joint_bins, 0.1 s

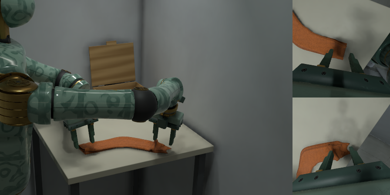R joints 99 19 -98 67 -107 81 -16, 623 -74 44, 5 21 -98, 65 -75 -13, 50. L joints 73 17 -80 126 112 -139 70, 359 29 38, 12 1 -99, -99 -10 -12, 50. Torso joints 227. Base. Camera -72 -1270 723, 43 83 -35, 89 -45 3

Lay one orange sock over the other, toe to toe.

128 128 128 131 127 128 131 116 127 128 128 128 127 128 127 116 128 128 128 128
